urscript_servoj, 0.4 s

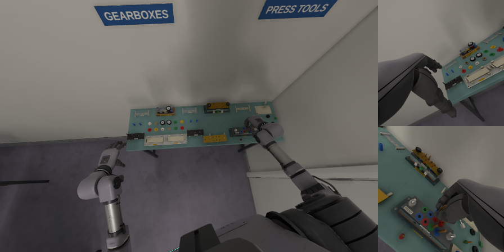R joints -21 39 93 28 -33 15, 376 -507 105, 3 -1 -100, 99 -11 3, 3, tips 15 37 125, 21 57 125, 5 54 125, -12 43 56, -28 40 50. L joints -14 14 123 22 -59 -7, 436 276 232, 21 -9 -97, -94 24 -23, 96, tips 15 12 123, 26 -105 124, 5 -106 125, -16 -106 122, -40 -102 103. Torso joints 645. Base. Camera 213 -19 933, 34 -12 -93, -35 -94 0
servoj([-0.3628, 0.6770, 1.6220, 0.4905, -0.5808, 0.2541]) # right
rq_move(247) # right
set_thumb([0.015, 0.037, 0.125]) # right
set_index([0.021, 0.057, 0.125]) # right
set_middle([0.005, 0.054, 0.125]) # right
set_ring([-0.012, 0.043, 0.056]) # right
set_little([-0.028, 0.040, 0.050]) # right
servoj([-0.2462, 0.2459, 2.1501, 0.3801, -1.0222, -0.1174]) # left
rq_move(0) # left
set_thumb([0.015, 0.012, 0.123]) # left
set_index([0.026, -0.105, 0.124]) # left
set_middle([0.005, -0.106, 0.125]) # left
set_ring([-0.016, -0.106, 0.122]) # left
set_little([-0.040, -0.102, 0.103]) # left
set_torso([0.645])
set_base([0.000, 0.000, 0.0000])

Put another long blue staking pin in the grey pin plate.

servoj([-0.3161, 0.6116, 1.5503, 0.4932, -0.5639, 0.1738]) # right
rq_move(255) # right
set_thumb([0.016, 0.048, 0.121]) # right
set_index([0.021, 0.052, 0.123]) # right
set_middle([0.005, 0.049, 0.123]) # right
set_ring([-0.012, 0.042, 0.056]) # right
set_little([-0.027, 0.040, 0.051]) # right
servoj([-0.2465, 0.2476, 2.1498, 0.3826, -1.0213, -0.1167]) # left
